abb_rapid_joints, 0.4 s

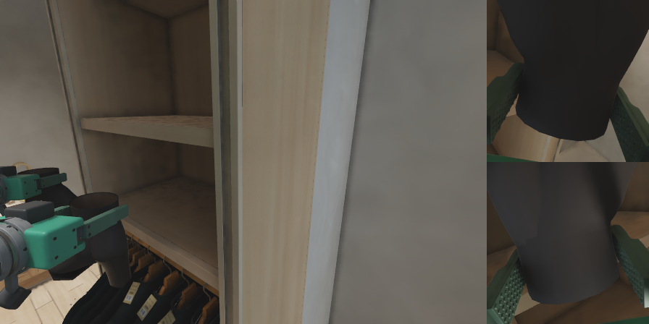R joints -58 77 15 24 -45 -76 77, 599 335 1714, 99 2 -14, -2 100 0, 80. L joints 32 50 36 45 34 -60 3, 730 631 1714, 94 31 -14, -32 95 0, 81. Torso joints 623. Base. Head 10 14. Camera 292 16 1897, 95 16 -25, 17 -99 0
T_ROB_R: MoveAbsJ [-57.6,77.0,15.2,24.4,-44.5,-76.2,76.8], vmax, fine, tool0;
T_ROB_R: g_MoveTo 79.7;
T_ROB_L: MoveAbsJ [32.3,50.4,36.0,44.9,33.8,-59.5,2.6], vmax, fine, tool0;
T_ROB_L: g_MoveTo 81.5;
Set_torso [623.2];
Set_base [0.0,0.0,0.0];
Set_head [9.6,14.4];

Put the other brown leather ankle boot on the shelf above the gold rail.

T_ROB_R: MoveAbsJ [-57.5,77.1,15.1,24.4,-44.8,-76.0,77.0], vmax, fine, tool0;
T_ROB_R: g_MoveTo 70.5;
T_ROB_L: MoveAbsJ [32.4,50.5,35.9,44.9,33.8,-59.3,2.7], vmax, fine, tool0;
T_ROB_L: g_MoveTo 72.2;
Set_base [101.6,-50.0,0.1];
Set_head [9.5,14.4];
